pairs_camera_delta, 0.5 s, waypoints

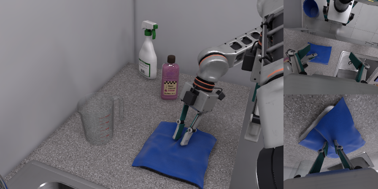R 131 141 912, -31 90 31, 59 44 -67, 24. L 260 57 639, 0 84 55, -40 50 -77, 144. Camera 660, 0 -84 -55

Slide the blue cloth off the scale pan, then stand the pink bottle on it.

R: grip=-17
